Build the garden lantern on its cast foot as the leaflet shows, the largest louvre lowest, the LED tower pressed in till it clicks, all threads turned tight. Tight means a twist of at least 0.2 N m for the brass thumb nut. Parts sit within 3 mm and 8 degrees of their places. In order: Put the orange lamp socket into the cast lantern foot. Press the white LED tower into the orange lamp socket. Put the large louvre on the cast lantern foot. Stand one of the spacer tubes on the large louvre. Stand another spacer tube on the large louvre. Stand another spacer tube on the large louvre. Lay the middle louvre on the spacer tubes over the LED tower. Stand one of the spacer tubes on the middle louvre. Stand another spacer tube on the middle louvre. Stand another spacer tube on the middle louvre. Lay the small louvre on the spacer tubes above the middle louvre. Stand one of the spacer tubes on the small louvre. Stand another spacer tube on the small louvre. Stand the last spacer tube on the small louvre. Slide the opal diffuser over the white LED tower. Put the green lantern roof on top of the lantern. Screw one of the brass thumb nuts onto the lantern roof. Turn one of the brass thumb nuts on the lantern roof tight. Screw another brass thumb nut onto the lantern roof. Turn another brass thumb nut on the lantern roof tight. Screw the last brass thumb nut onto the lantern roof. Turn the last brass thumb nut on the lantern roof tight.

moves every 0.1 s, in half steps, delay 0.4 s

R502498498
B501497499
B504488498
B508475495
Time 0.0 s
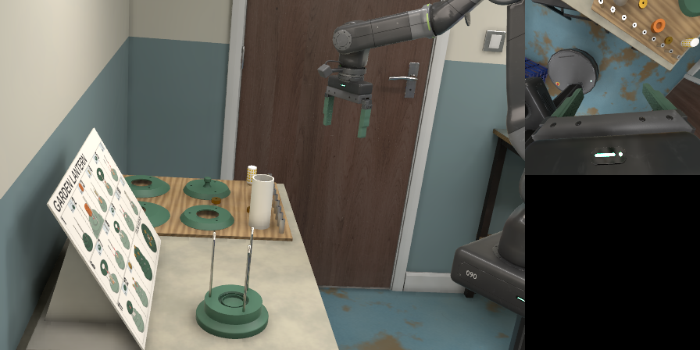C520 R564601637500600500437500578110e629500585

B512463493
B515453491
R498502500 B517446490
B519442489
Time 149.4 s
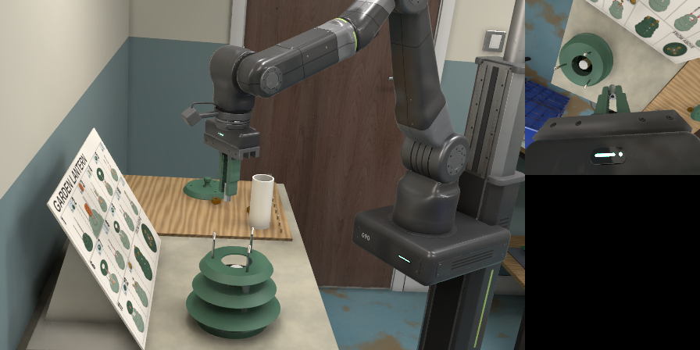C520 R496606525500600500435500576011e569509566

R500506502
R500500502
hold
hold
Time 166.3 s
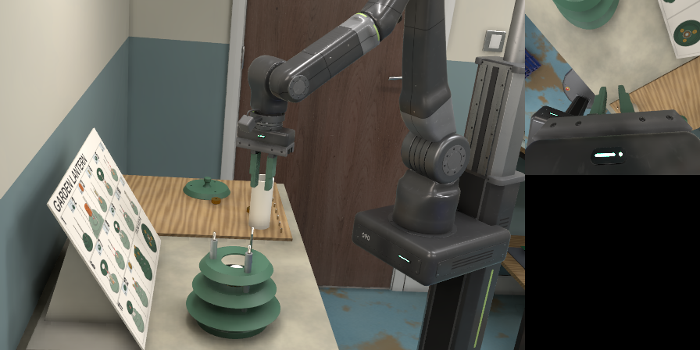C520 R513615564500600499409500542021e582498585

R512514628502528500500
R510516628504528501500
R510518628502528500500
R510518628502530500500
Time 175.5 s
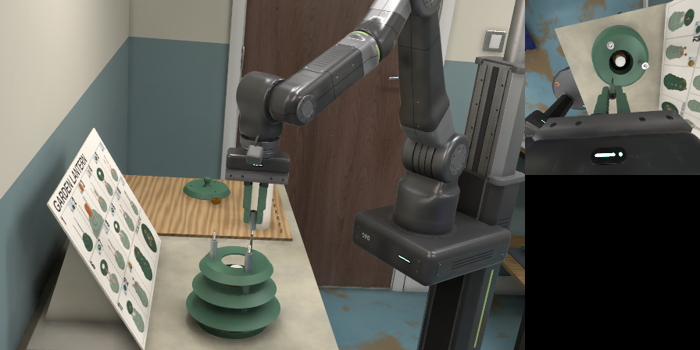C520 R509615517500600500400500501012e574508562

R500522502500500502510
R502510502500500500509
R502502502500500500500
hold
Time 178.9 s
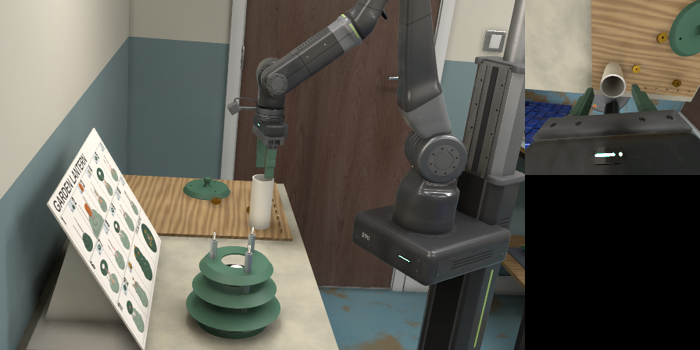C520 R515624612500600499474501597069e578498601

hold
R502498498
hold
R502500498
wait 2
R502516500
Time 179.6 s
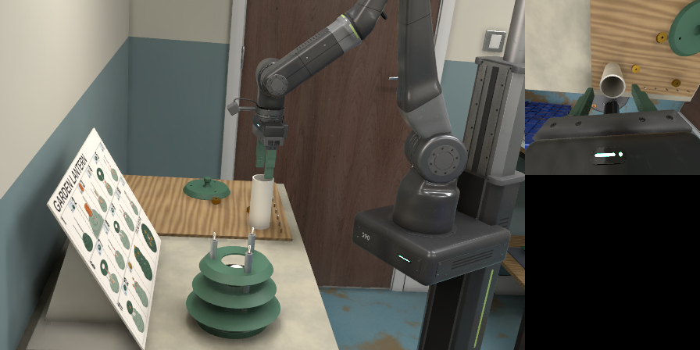C520 R515624612500600500474500597069e578498600

R502534500
R502538500
R502530500
R502516500
hold
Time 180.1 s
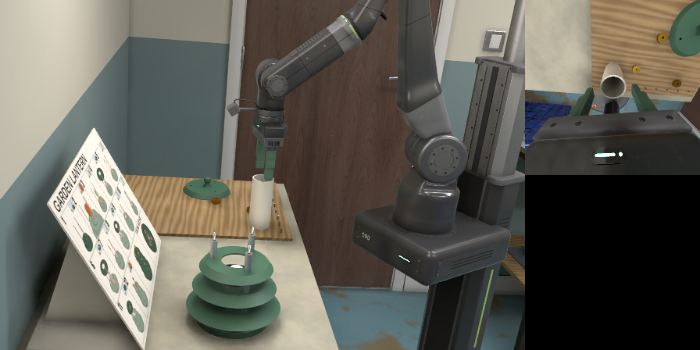C520 R515625611500600500474500597069e577498600

hold
R502498500500500500473
hold
hold
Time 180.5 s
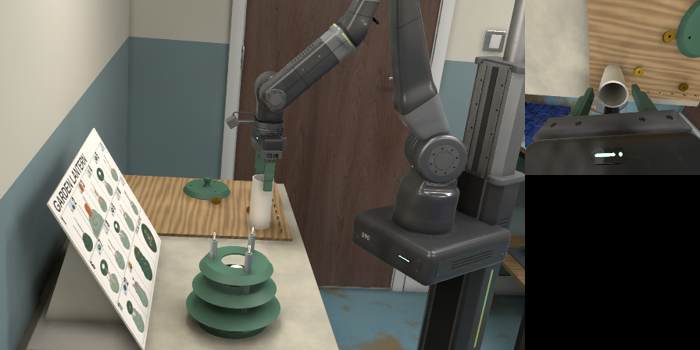C520 R515632612500600500474500597069e571501600

hold
hold
hold
hold
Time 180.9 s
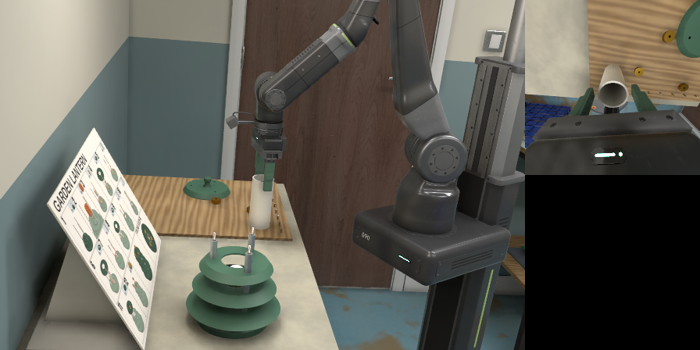C520 R515632612500600500474500597057e571501600

hold
R500478488500498500500
R499456470500494500500
R496444438500486500500
R492442410500480500500
R488440395500478500500
R489440392500478500500
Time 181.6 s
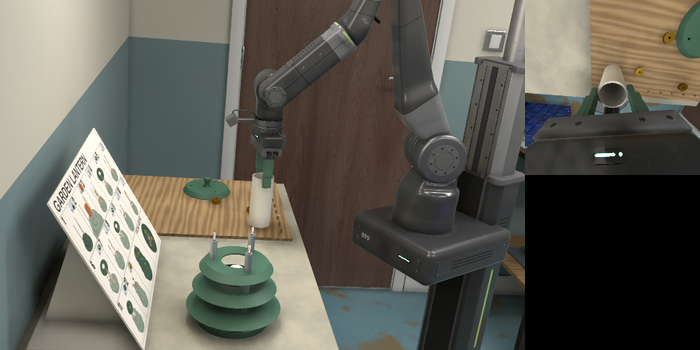C520 R515629610500600500473500596052e573500600

R489438390498478500500
R487438391498478500500
R487440391498478500500
R487442391498478500500
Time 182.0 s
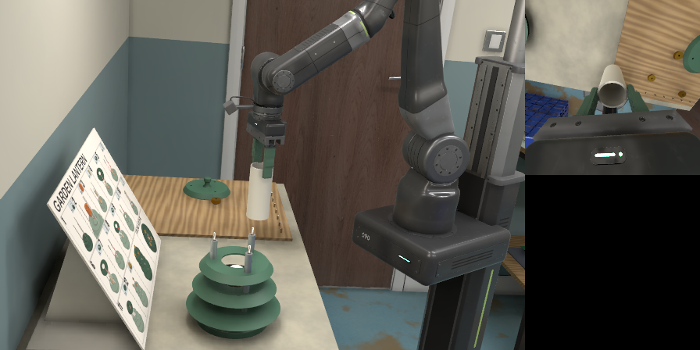C520 R513616590500600501459499591052e582497595

R489442390500478500500
R489442390500478500500
R487446389498478500500
R487448389498478500500
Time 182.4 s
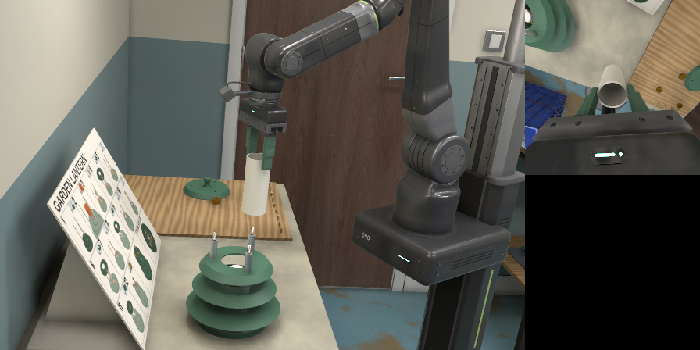C520 R510603567500600500445500583052e586496589

R487452387500478500500
R489458386500478500500
R488470384498478500500
R489486390498478500500
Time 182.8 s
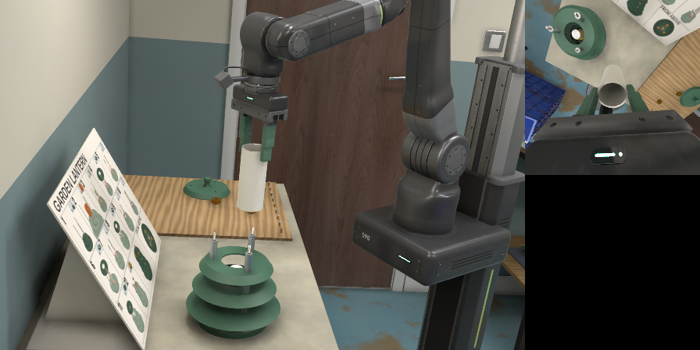C520 R507591543500600500432500573052e585498582

R491516418498482500500
R494546450498488500500
R499568480
R501578496
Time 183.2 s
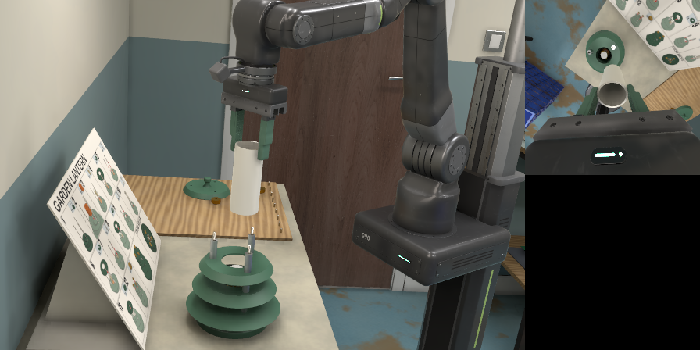C520 R504583517500600500421499561052e580503570

R501562504500500500500
R501538504
R500516502
R502504502
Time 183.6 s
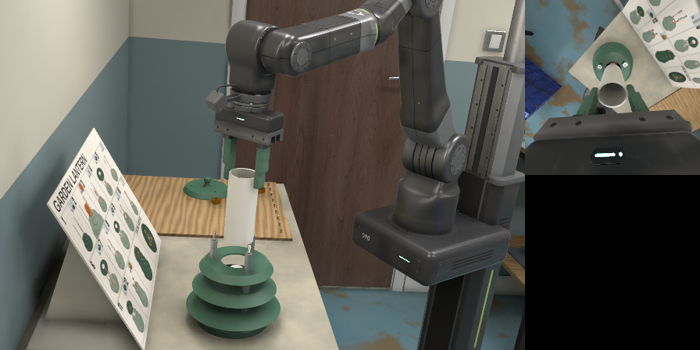C520 R503595507500600500416500554052e575508561

hold
hold
hold
hold
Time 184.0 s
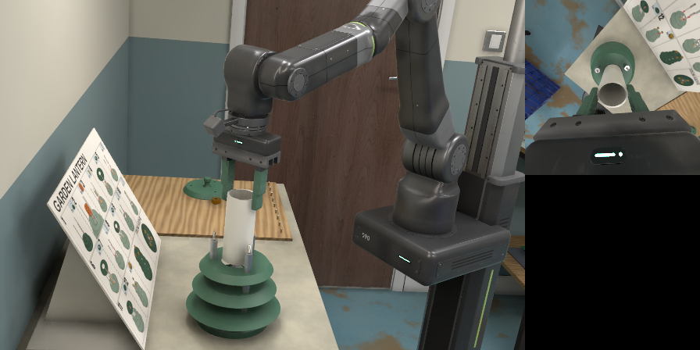C520 R503602507500600500416500554052e573510559

R501498504
hold
R501498504
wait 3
R502502502
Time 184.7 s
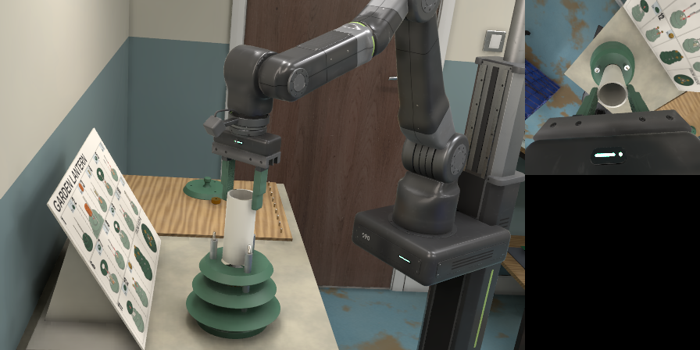C520 R503602508500600500416500554052e573510559

R502506502
R502510502
R500508502
R500504502
hold
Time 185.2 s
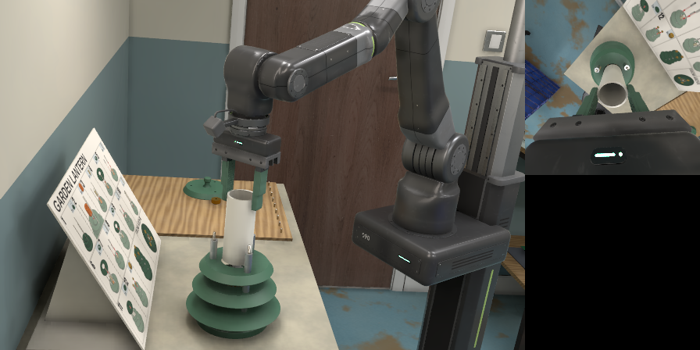C520 R503603508500600500416500554052e573510559

hold
hold
R502520502
R502546502
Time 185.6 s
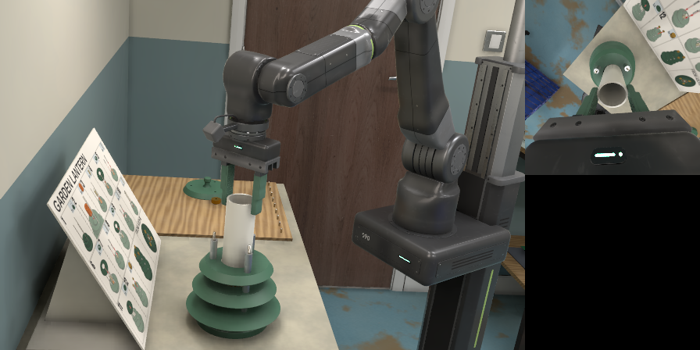C520 R503605508500600500416500554052e572511559

R500560502
R500562502
R502556502
R502550502
R502538502
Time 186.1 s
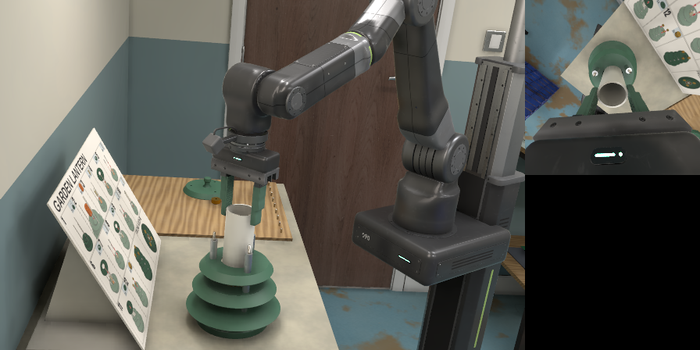C520 R503611508500600500416500554052e571512557

R500526502500500500510
R500510502
hold
hold
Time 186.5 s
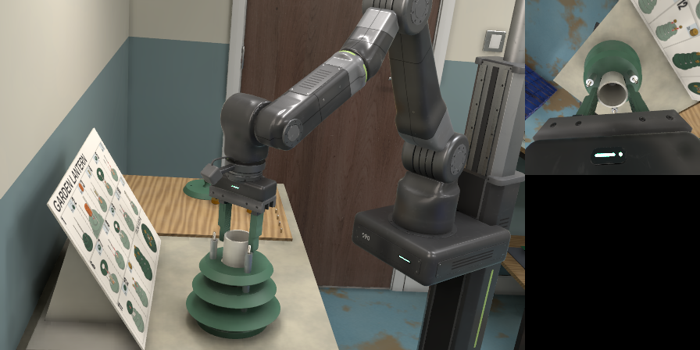C520 R503624508500600500416500554052e568516554

R502500502
hold
hold
hold
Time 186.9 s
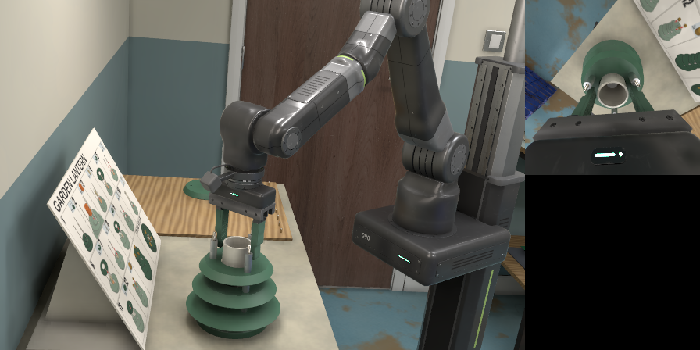C520 R503626508500600500416500554062e567517553

R500470502
R501440504
R499428520498506500500
R494436541500512500500
R490458576500518500500
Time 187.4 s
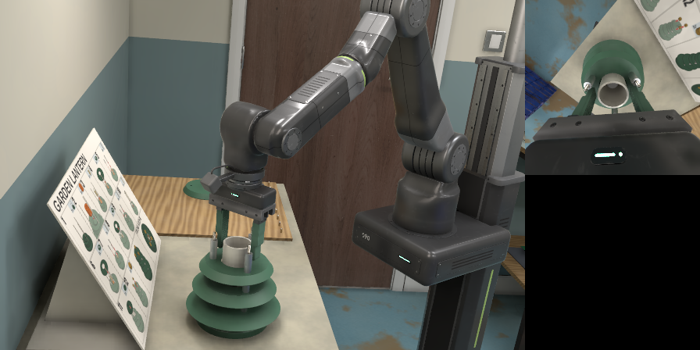C520 R503626508500600500416500554062e567517553

R484480606500524500497
R482496622500528500500
R481506624500528500500
R483514626502526500496
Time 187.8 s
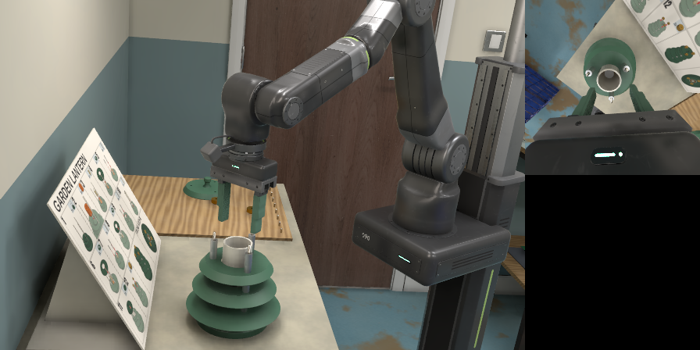C520 R503613512500600500419500558062e571511559

R483518624502526500491
R482520622500528500500
R482524622500528500495
R483526624502528500500
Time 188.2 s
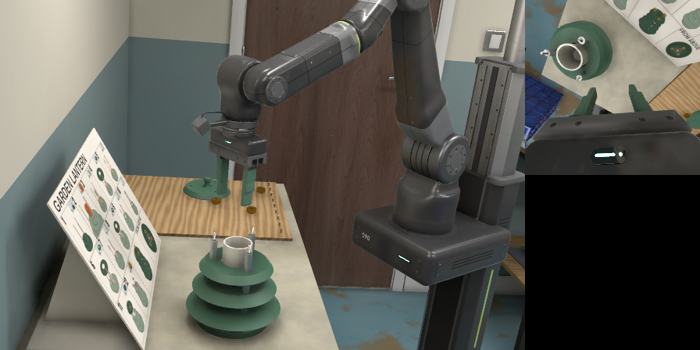C520 R499611537500600499431500573059e571506571

R482526622502528502496
R482528622502528502500
R484530622502526500497
R482530620500526500500
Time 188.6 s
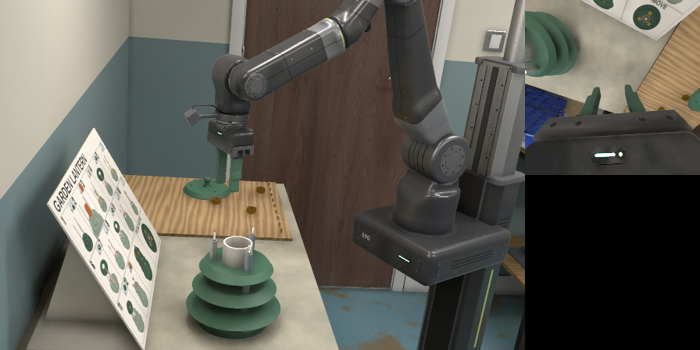C520 R494616563500600499448501585045e568504581

R482530620500528502500
R482530620502528502500
R484530620502528500500
R484532620502528500500
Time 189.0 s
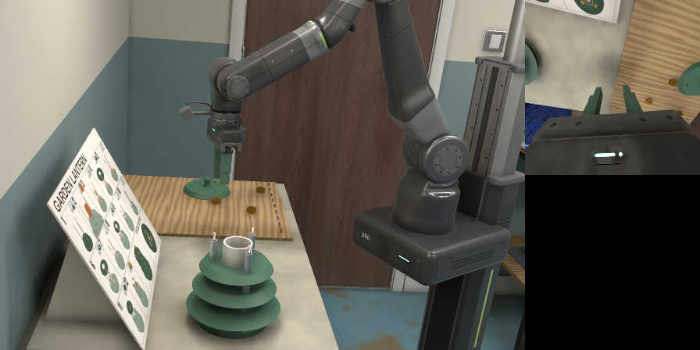C520 R490623590500600500467500594038e562506591

R482532620502526500500
R482532618500526500500
R484532618500528502500
R484532616502528502500
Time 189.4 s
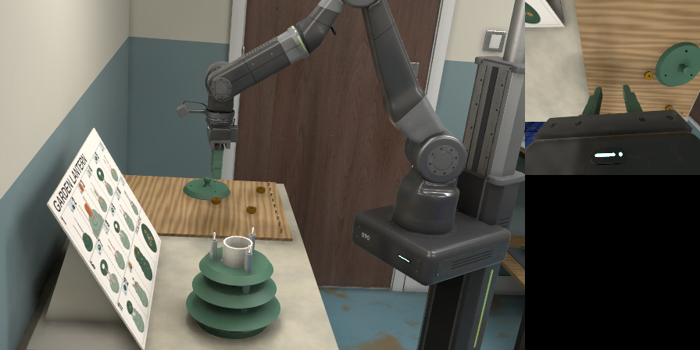C520 R486630616500600499487501599038e554510602

R484532608502526500500
R490534578502518500500
R495530547502512502500
R499516520
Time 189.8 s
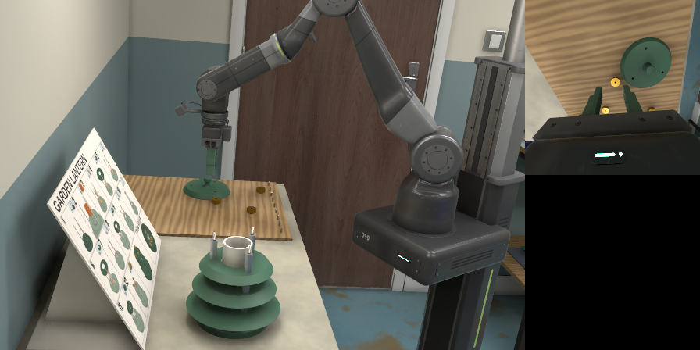C520 R482637643500600499508501600038e545517615

R501504504
hold
hold
hold
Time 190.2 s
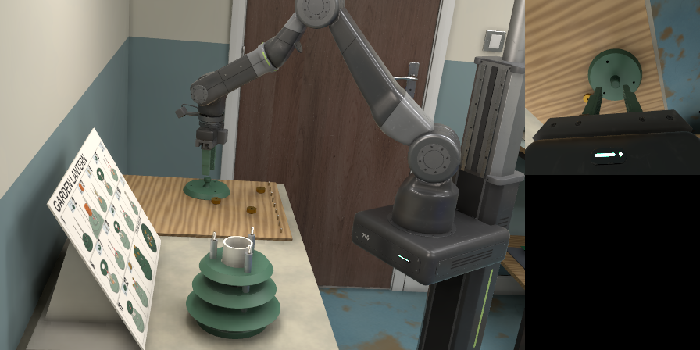C520 R479644661500600500522500597038e539525625

hold
hold
R504498497
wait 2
R502498498
hold
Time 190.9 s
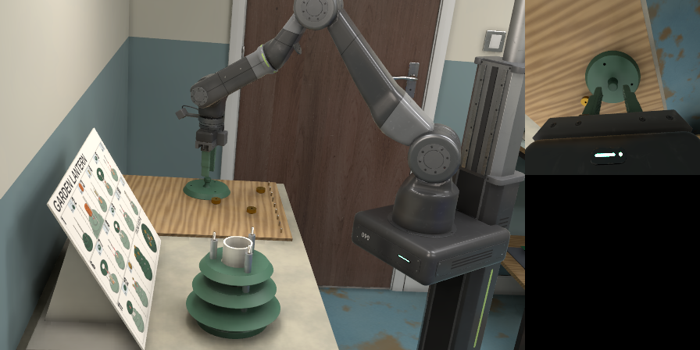C520 R479645661500600500523500597038e539525626

R502508500
R502524500
R502534500
R502534500
R502522500
R502510500
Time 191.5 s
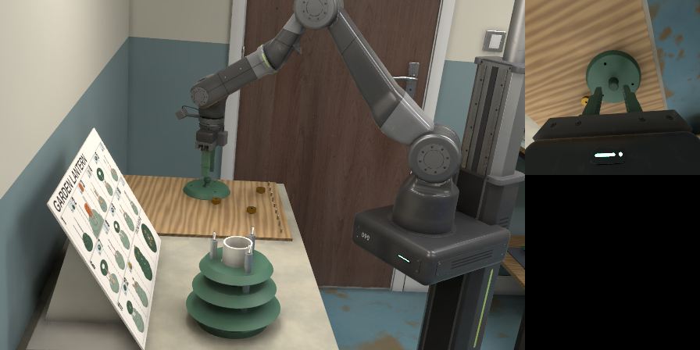C520 R479647661500600500523500597038e538526626

hold
hold
R502496498500500500471
hold
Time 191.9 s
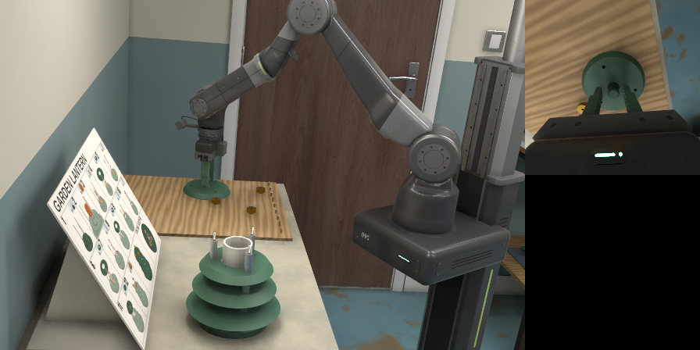C520 R479653661500600500523500597038e536529627

R502498500
hold
hold
hold
hold
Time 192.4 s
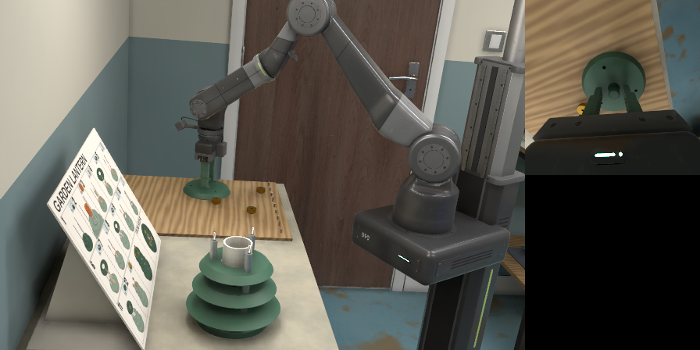C520 R479653661500600500523500597038e535529627

hold
R504470487500494500500
R508442470500484500500
R513432437500472500500
R518438406500462500500
R519444388500458500500
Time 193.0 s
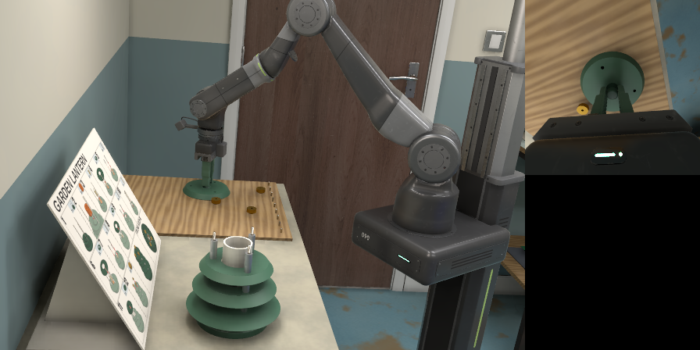C520 R479653661500600500523500597019e535529627

R520448384498458500500
R520452384498458500500
R520452384500458500500
R520454382500458498500
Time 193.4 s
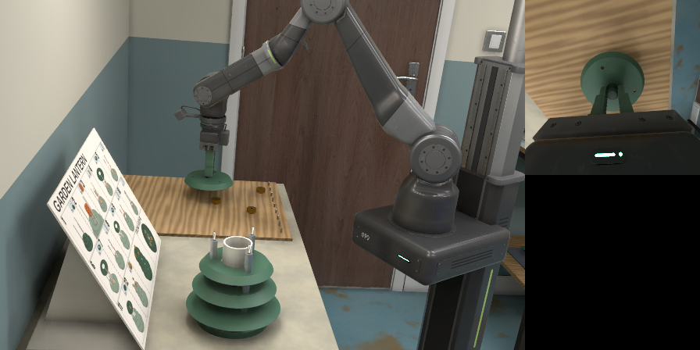C520 R481641648500600500503500600019e543520618

R522456379500456498500
R520456382498456500500
R520456382498458500500
R522458379498458500500
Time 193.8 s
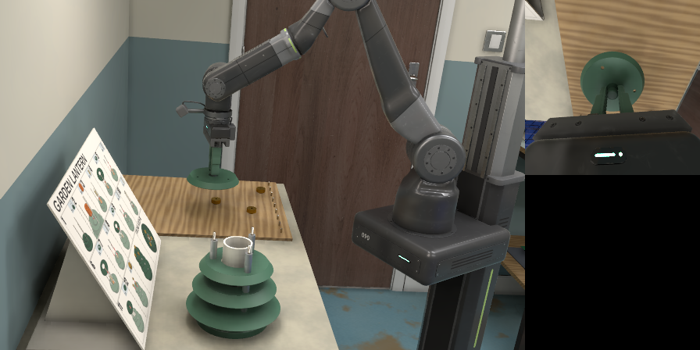C520 R485630623499600501472499596019e553511605

R522460379500458500500
R520462380500458500500
R520462380498456500500
R520464380498456500500
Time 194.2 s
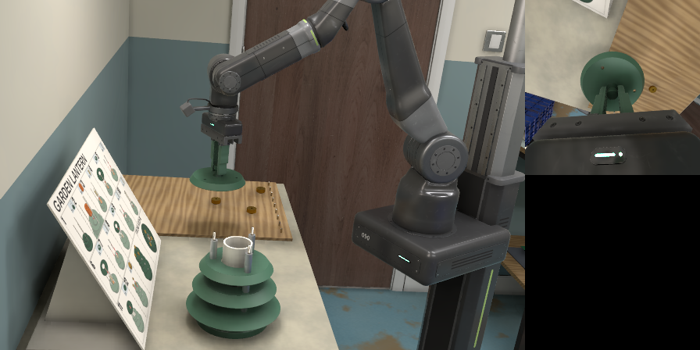C520 R489621597500600500442500582019e562506594

R520466380500458500500
R521468377500458500500
R521470377498458498500
R520474378498458498500
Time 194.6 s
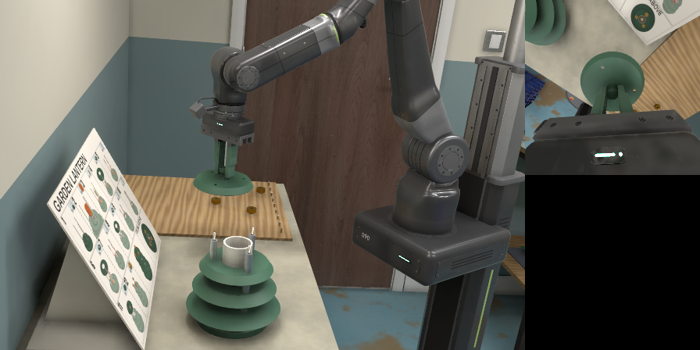C520 R493613571500600500419499559019e569503585

R520480378498456500500
R521488375498456500500
R520498382500460500500
R516518404500464500500
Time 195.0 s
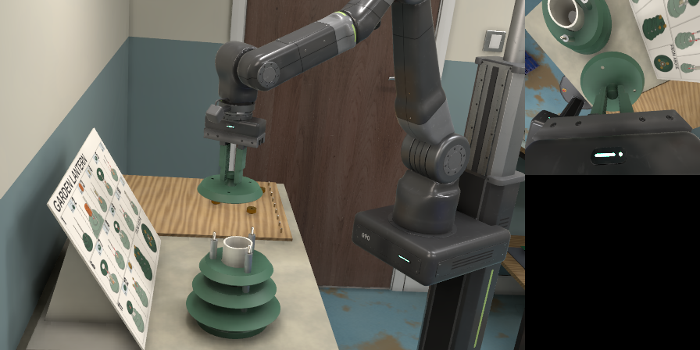C520 R497606544500600501405500530019e573504575

R512538431498472500500
R507544467498484500500
R503542491
R501524504
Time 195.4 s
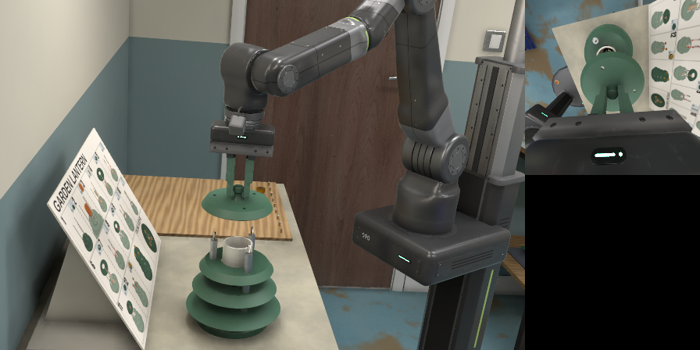C520 R502604517500600501400500499019e573508563

hold
hold
R500498502
hold
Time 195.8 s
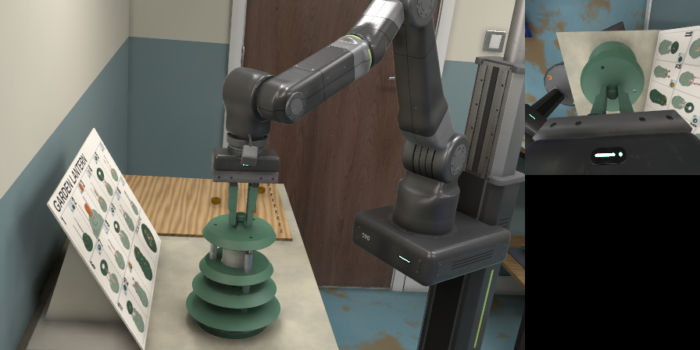C520 R503613507500600500401500485019e570513556

hold
R501498504
hold
hold
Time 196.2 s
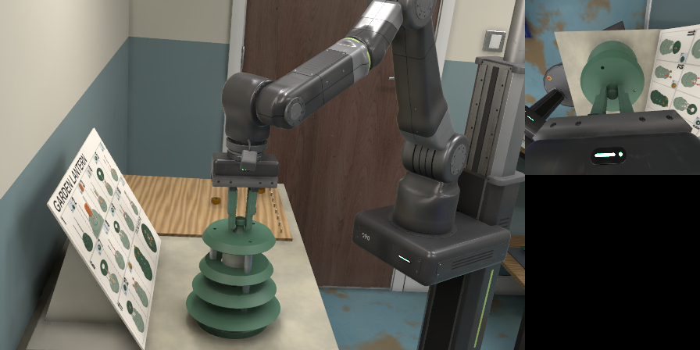C520 R503614508500600500401500485019e570513556

hold
R500502502
R500506502
R503508504
R503506504
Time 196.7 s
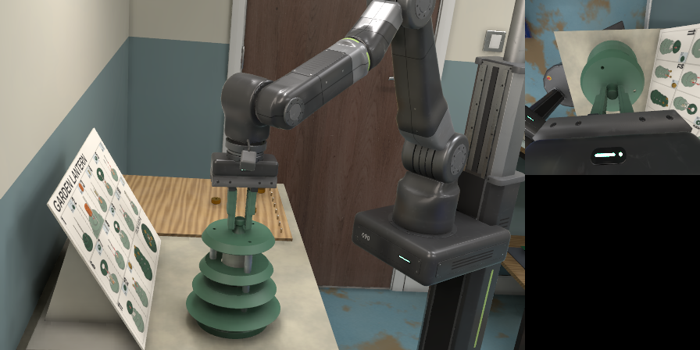C520 R503614508500600500401500485019e570513556

R500504502
hold
hold
R502498502
